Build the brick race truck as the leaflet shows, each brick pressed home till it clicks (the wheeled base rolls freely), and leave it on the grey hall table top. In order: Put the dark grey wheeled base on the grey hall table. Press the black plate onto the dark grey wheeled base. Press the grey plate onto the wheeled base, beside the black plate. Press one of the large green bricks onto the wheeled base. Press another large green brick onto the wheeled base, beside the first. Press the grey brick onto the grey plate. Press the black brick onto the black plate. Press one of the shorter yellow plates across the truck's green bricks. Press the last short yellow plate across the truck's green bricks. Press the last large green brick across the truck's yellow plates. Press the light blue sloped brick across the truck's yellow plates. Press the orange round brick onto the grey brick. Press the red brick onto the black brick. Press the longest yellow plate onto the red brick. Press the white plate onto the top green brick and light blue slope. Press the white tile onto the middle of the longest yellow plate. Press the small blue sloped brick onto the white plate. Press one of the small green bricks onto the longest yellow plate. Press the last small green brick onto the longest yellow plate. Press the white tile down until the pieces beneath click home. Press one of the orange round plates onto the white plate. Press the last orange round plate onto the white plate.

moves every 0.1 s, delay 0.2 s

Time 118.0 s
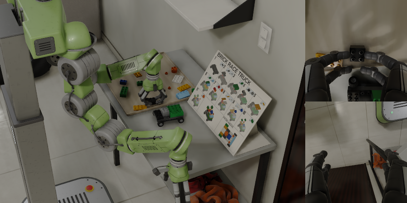C537 R522836549500600500472500596126t518426647i518574647m482574647r482426647e460800586 L499856709500600500596500527026t518523630i518481630m482485629r482516628e424805696

hold
Li500506498
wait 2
L499498500
L499495500
L499489500
L499482500
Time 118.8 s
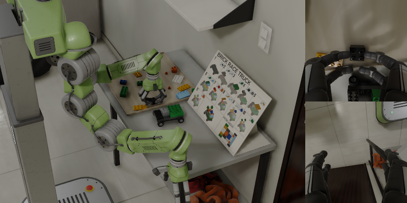C537 R522836549500600500472500596126t518426647i518574647m482574647r482426647e460800586 L499855709500600500596500527025t519523631i518482630m482486629r482514628e424805696

L499478501
L499478500
L499482498500504500500
L500486495500509500500
L500488490500517500500
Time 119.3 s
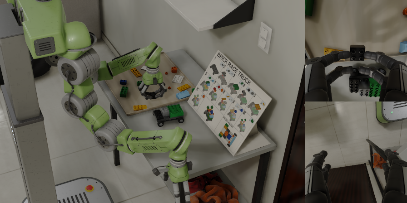C537 R522836549500600500472500596126t518426647i518574647m482574647r482426647e460800586 L499845709500600500597500524025t519523631i518482630m482486629r482514628e426802696

L500488484500525501500
L500489478500534501500
L501489473500542500500
L500492471499545500500
L500495470499546500500
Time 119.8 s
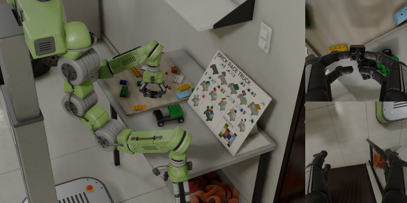C537 R522836549500600500472500596126t518426647i518574647m482574647r482426647e460800586 L500839697500600501594500465025t519523631i518482630m482486629r482514628e426798693

L501498471499546500500
L501500472500545500500
L500502476500538500500
L500503481499530499500
L500503487499520499500
